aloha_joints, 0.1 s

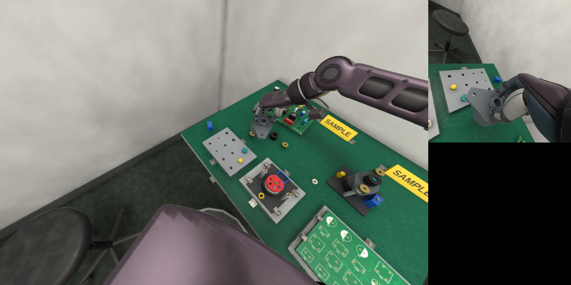R joints 102 25 -102 94 123 -51 -41, 460 53 906, 1 0 -100, -14 99 0, 16, tips 13 24 104, 20 54 106, 4 53 105, -9 35 47, -18 35 43. Torso joints 551. Base. Camera 111 34 1258, 47 28 -84, 51 -86 0
[1.776, 0.441, -1.785, 1.644, 2.144, -0.896, -0.708, 0.20, 0.013, 0.024, 0.104, 0.020, 0.054, 0.106, 0.004, 0.053, 0.105, -0.009, 0.035, 0.047, -0.018, 0.035, 0.043, 0.551, 0.000, 0.000, 0.000]

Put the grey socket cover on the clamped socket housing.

[1.746, 0.523, -1.738, 1.737, 2.181, -0.999, -0.861, 0.02, 0.015, 0.042, 0.098, 0.018, 0.044, 0.103, 0.004, 0.045, 0.102, -0.009, 0.035, 0.047, -0.018, 0.035, 0.043, 0.551, 0.000, 0.000, 0.000]
